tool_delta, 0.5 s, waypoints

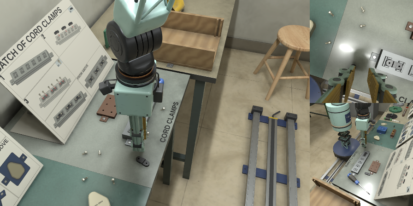R -42 654 500, 0 100 1, 10 -1 99, 32. Camera 726, 0 71 70, 100 0 0

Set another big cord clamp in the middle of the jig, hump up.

R490470518501499556500
